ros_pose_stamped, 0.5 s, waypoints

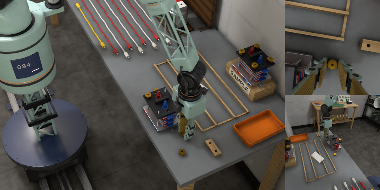R 706 486 33, 0 0 -100, 100 1 0, 32. Base. Camera 1538 -120 1428, -59 29 -75, 45 89 -1
pose: {position: {x: 0.7063, y: 0.4862, z: 0.0332}, orientation: {x: 0.702, y: 0.712, z: 0.000, w: 0.002}}
gripper: {position: 0.0322}
base: {forward: 0.0000, left: 0.0000, turn_left: 0.000}

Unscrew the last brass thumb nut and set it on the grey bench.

pose: {position: {x: 0.6940, y: 0.4803, z: 0.1495}, orientation: {x: 0.724, y: 0.690, z: 0.001, w: 0.001}}
base: {forward: -0.0001, left: 0.0001, turn_left: 0.000}
